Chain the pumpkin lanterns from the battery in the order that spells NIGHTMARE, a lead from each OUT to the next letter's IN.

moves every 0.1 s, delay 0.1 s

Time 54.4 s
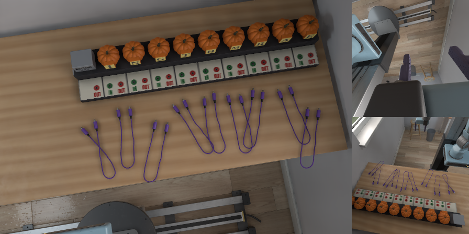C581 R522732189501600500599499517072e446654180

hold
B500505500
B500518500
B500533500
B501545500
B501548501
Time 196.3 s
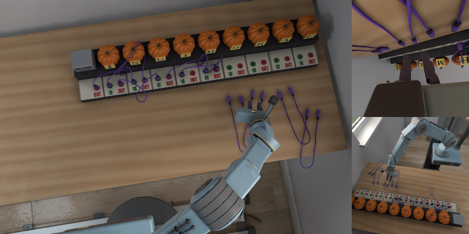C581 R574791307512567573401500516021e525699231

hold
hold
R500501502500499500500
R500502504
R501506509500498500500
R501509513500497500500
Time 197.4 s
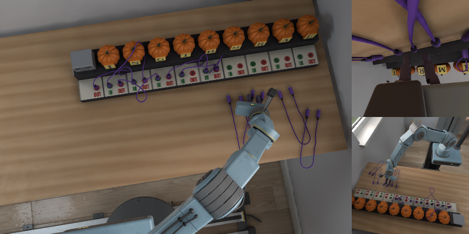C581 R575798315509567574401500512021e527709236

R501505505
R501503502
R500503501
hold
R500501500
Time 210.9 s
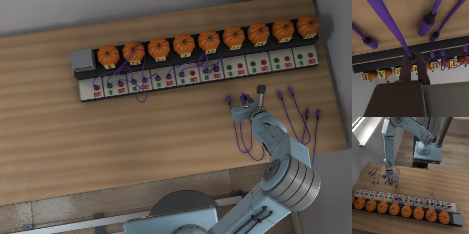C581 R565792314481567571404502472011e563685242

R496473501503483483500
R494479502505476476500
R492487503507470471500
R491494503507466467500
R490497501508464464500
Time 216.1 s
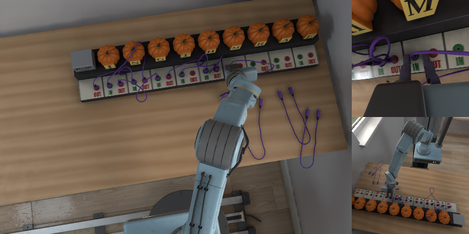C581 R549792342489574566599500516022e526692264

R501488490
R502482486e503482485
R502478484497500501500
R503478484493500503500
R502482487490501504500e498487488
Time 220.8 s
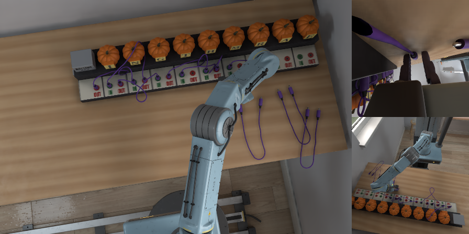C581 R545801319446578469550500413021e526723280

hold
hold
hold
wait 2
R500499500
R500495500e497498500
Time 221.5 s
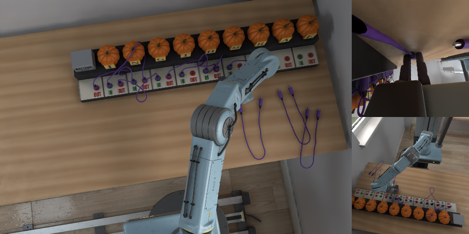C581 R545801319446578469550500413011e526723280

R500485500e497492498
R499476500501499500500e498484495
R499471500506497501500e497476492
R497470501512495501500
R492470504522491500500
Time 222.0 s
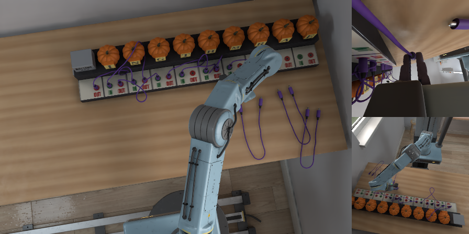C581 R544793319446579471551503414011e524717278

R485471508532488500500
R479479511537487498500
R475488514540487495500e472461476
R474494516539489491500e470468478
R476498515535491488500
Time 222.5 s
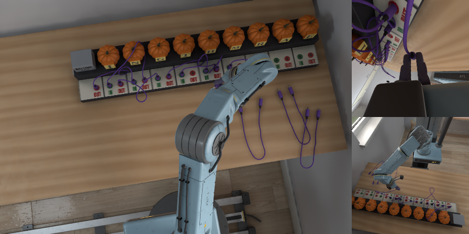C581 R535780324450586509568545443011e514695267

R478500514532492486500
R480501513527493484500
R481501512524493483500
R482501512522493482500
R484502511520492480500e474499494
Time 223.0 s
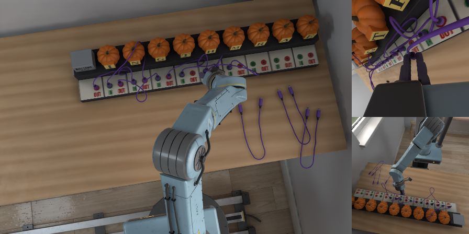C581 R524780331468580550587546483011e502684258

R484502511520491478500e457511499
R487503510520490478500e446522502
R491506508517490479500e453527505
R496508505513491483500e463528507
R498510503508494490500e476524508
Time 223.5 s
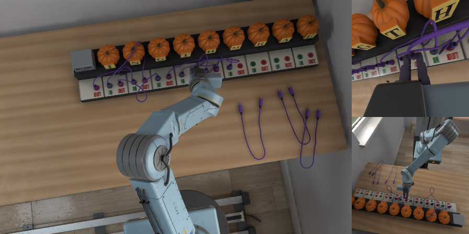C581 R517781336486567573599510510011e482691257

R499511501
R500509500
R500506500501500500500
hold
hold
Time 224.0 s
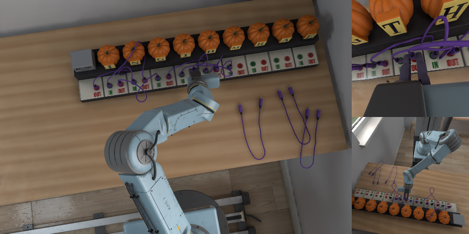C581 R516786337488563577599500516011e475699260

hold
hold
R500501500
R500502500
R500505500
R500508499
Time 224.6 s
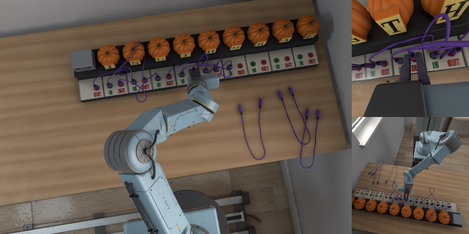C581 R516786337488563577599500516011e475699260

R500510499
R500510500
R501511500
R500511500
R500511499
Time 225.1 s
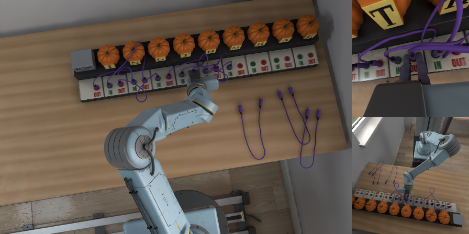C581 R516791337488562577599500516011e474704263

R500512499
R500511499
R501508499
R501506499
R501503499
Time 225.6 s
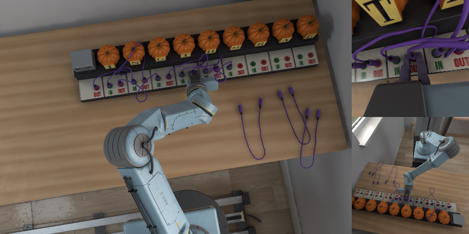C581 R516793337488561578599500516011e473706264

hold
hold
hold
R500502499499500500514
R500501500500500500511
R499500500
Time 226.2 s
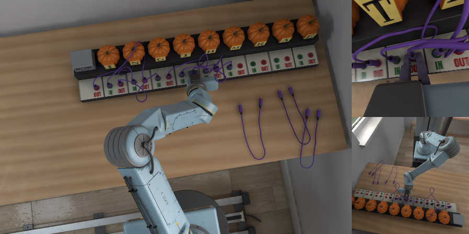C581 R516793337488562578599500516011e473706263

R499499499
R499497497
R500495495
R501490490
R502485484
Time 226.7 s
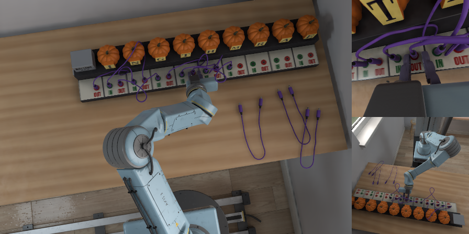C581 R516792335488562578599500516022e473704263

R503481481499501502500
R504481481498504505500
R506481481496509510500
R508483481494513515500
R513488485492519520500
